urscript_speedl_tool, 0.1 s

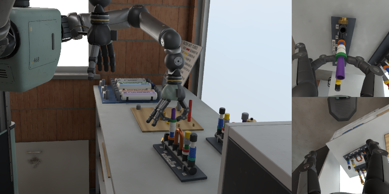R -140 212 1058, 0 100 0, 20 0 98, 126, tips 0 -75 145, 23 74 147, 0 74 147, -23 74 147. L 122 434 1226, 2 99 -15, 95 3 30, 23, tips 0 23 128, 23 -92 138, 0 -18 131, -23 -84 142. Base. Camera 573, 1 27 96, 100 -4 0

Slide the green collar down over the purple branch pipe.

speedl(in_tool([0.000, 0.000, 0.000, 0.00, 0.00, 0.00]), a=5) # right
rq_move(0) # right
set_thumb([0.000, 0.000, 0.000]) # right
set_index([0.000, 0.000, 0.000]) # right
set_middle([0.000, 0.000, 0.000]) # right
set_ring([0.000, 0.000, 0.000]) # right
speedl(in_tool([0.000, 0.000, 0.000, 0.00, 0.00, 0.00]), a=5) # left
rq_move(205) # left
set_thumb([0.000, 0.010, 0.000]) # left
set_index([0.000, 0.000, 0.000]) # left
set_middle([0.000, -0.010, 0.000]) # left
set_ring([0.000, 0.000, 0.000]) # left
set_base([0.000, 0.000, 0.00])
